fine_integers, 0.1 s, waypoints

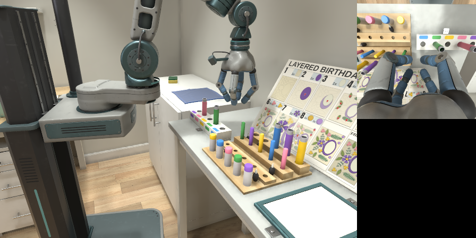R 530 -67 161, 0 0 -100, 51 86 0, 34, tips 0 -27 158, 26 0 157, 0 26 158, -26 0 158. Base. Camera 255 -813 406, 9 92 -38, 99 -11 -3
52970,-6654,16054,-8361,-30273,-3,3423,0,-2682,15783,2593,0,15719,0,2641,15777,-2636,0,15754,0,0,0

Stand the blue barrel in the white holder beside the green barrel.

56036,-10940,16273,-8388,-30280,41,3436,0,-2693,15781,2515,0,15713,0,2697,15774,-2695,0,15752,9,0,2
